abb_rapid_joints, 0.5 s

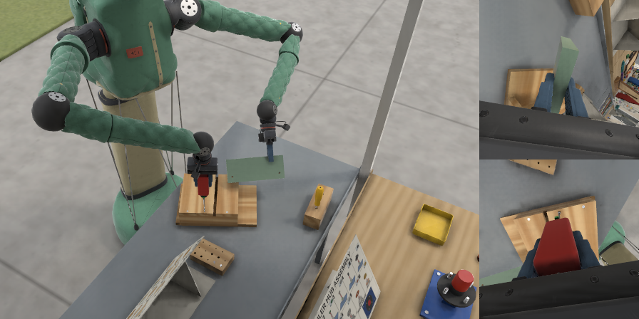R joints 104 31 -122 109 -85 63 109, 710 -73 261, -1 0 -100, -59 -81 1, 42. L joints 43 66 -67 122 36 -44 -53, 696 273 182, 61 -33 -72, 61 -38 69, 18. Torso joints 851. Base. Camera 1763 -688 1612, -57 42 -71, 58 81 2
T_ROB_R: MoveAbsJ [104.3,30.6,-122.5,108.6,-85.3,62.7,109.5], vmax, fine, tool0;
T_ROB_R: g_MoveTo 41.8;
T_ROB_L: MoveAbsJ [42.7,65.8,-67.5,122.4,36.3,-44.2,-53.2], vmax, fine, tool0;
T_ROB_L: g_MoveTo 17.5;
Set_torso [850.7];
Set_base [0.0,0.0,0.0];

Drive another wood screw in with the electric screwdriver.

T_ROB_R: MoveAbsJ [103.2,30.5,-123.1,108.3,-86.7,61.4,110.4], vmax, fine, tool0;
T_ROB_R: g_MoveTo 31.9;
T_ROB_L: MoveAbsJ [42.8,65.9,-67.4,122.4,36.7,-43.9,-53.2], vmax, fine, tool0;
T_ROB_L: g_MoveTo 0.0;
Set_torso [849.5];
